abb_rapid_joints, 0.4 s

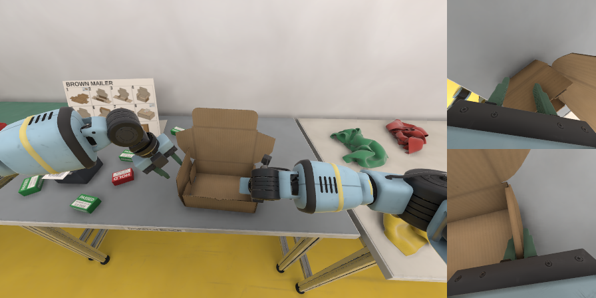R joints 100 31 -95 111 40 -83 92, 528 -111 25, 52 -5 -85, -10 -99 0, 9. L joints 115 47 -93 105 88 -66 96, 542 168 119, 20 -29 -93, 57 -74 35, 50. Torso joints 406. Base. Head 0 42. Camera 197 0 519, 74 0 -67, 0 -100 0
T_ROB_R: MoveAbsJ [100.1,31.0,-94.8,111.4,40.2,-82.8,92.0], vmax, fine, tool0;
T_ROB_R: g_MoveTo 9.1;
T_ROB_L: MoveAbsJ [115.5,46.6,-92.7,104.5,87.6,-66.0,95.7], vmax, fine, tool0;
T_ROB_L: g_MoveTo 50.0;
Set_torso [406.3];
Set_base [0.0,0.0,0.0];
Set_head [-0.1,41.9];

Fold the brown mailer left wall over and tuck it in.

T_ROB_R: MoveAbsJ [99.6,30.9,-95.3,111.4,38.9,-82.8,92.8], vmax, fine, tool0;
T_ROB_R: g_MoveTo 0.0;
T_ROB_L: MoveAbsJ [108.8,47.3,-92.3,105.1,83.7,-47.6,55.8], vmax, fine, tool0;
Set_base [0.1,0.0,0.0];
